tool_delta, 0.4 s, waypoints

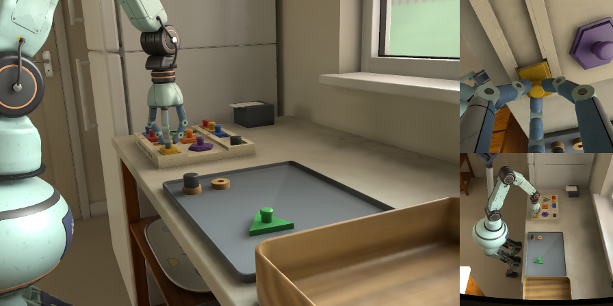R -173 257 1121, -1 100 0, 90 1 -44, 15, tips 0 -15 146, 14 8 146, -13 8 145. Base. Camera 321, -1 26 97, 100 5 0

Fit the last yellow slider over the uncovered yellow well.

R500500510500500498485t500514493i482491490m516491491 B499500500
